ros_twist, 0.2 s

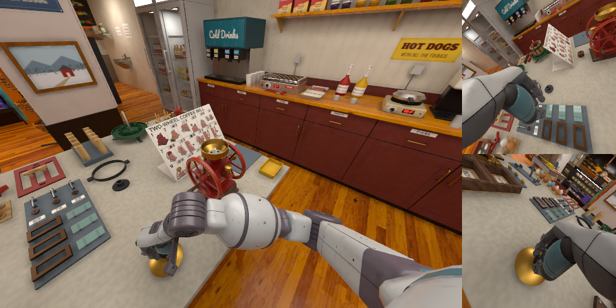R 479 93 50, -1 0 -100, 55 83 0, 15, tips 20 38 152, 34 74 154, 9 74 154. L 662 424 338, 1 0 -100, -85 53 0, 13, tips 22 -41 154, 34 -75 155, 9 -75 155. Base. Head -22 37. Camera 211 -33 601, 74 -30 -61, -38 -93 0

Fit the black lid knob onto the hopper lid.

right_twist: {linear: {x: 0.004, y: -0.003, z: -0.001}, angular: {x: 0.01, y: 0.02, z: -1.45}}
right_gripper: {position: 0.000}
right_thumb: {thumb_x: 0.000, thumb_y: 0.000, thumb_z: 0.000}
right_index: {index_x: 0.000, index_y: 0.000, index_z: 0.000}
right_middle: {middle_x: 0.000, middle_y: 0.000, middle_z: 0.000}
left_twist: {linear: {x: 0.000, y: 0.000, z: 0.000}, angular: {x: 0.00, y: 0.00, z: 0.00}}
left_gripper: {position: 0.013}
left_thumb: {thumb_x: 0.000, thumb_y: 0.000, thumb_z: 0.000}
left_index: {index_x: 0.000, index_y: 0.000, index_z: 0.000}
left_middle: {middle_x: 0.000, middle_y: 0.000, middle_z: 0.000}
cmd_vel: {linear: {x: 0.000, y: 0.000}, angular: {z: 0.00}}
head: {pan: 0.00, tilt: 0.00}
